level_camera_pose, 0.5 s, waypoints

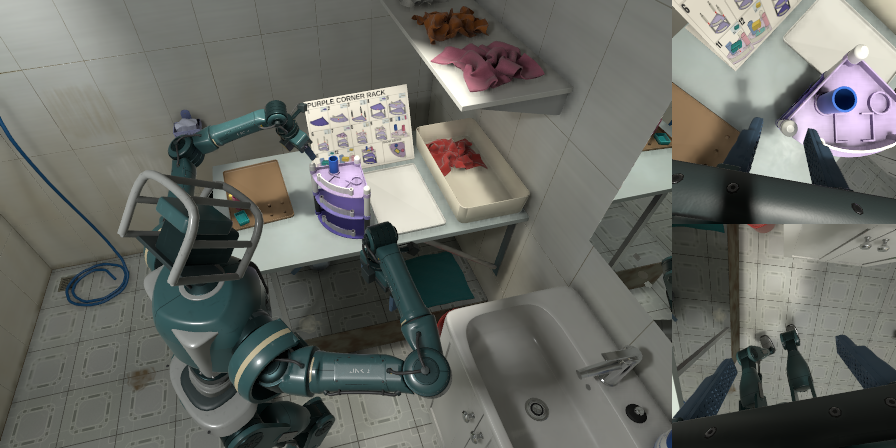R 58 938 619, 0 100 0, 52 0 -86, 110. L -148 878 1124, 31 91 27, 66 0 -75, 46. Base. Camera 1165, -4 74 67, 100 6 0
R514734405500600500552500414110 L463720531531591527566500425046 B500500500

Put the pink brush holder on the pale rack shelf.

L420745537529593524566499425046
